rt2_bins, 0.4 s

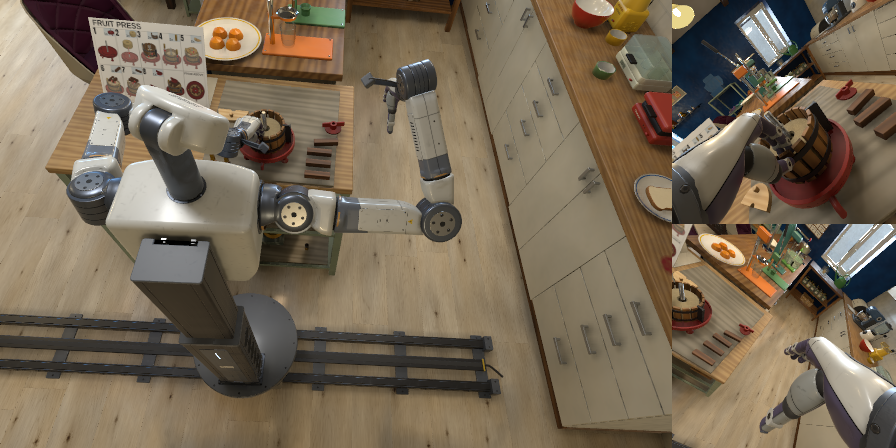R 375 -459 1286, 0 0 -100, 100 0 0, 96, tips 15 -12 123, 21 106 124, 4 106 125, -13 107 122, -28 104 102. L 517 -62 1003, 35 -11 -93, -91 20 -37, 3, tips 15 -38 124, 24 -56 126, 7 -56 125, -10 -43 56, -22 -41 51. Base. Camera -428 -269 2023, 51 -6 -86, 2 -100 8

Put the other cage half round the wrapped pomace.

0 128 128 128 128 128 128 0 128 128 128 128 128 128 128 128 128 128 128 128 128 128 128 128 128 128 129 128 128 235 126 147 135 130 115 132 129 117 132 128 128 128 128 128 128 128 128 128
